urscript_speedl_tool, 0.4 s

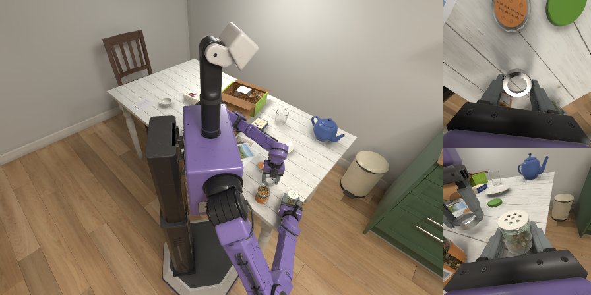R 370 941 621, 31 28 91, 95 -1 -32, 53. L 276 918 710, 0 100 0, 99 0 -15, 55. Base. Camera 966, 3 70 71, 100 -4 0

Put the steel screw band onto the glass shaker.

speedl(in_tool([0.000, 0.000, 0.000, 0.00, 0.00, 0.00]), a=5) # right
rq_move(142) # right
speedl(in_tool([-0.090, 0.093, -0.117, -0.01, 0.00, -1.85]), a=5) # left
rq_move(138) # left
set_base([0.000, 0.000, 0.000])
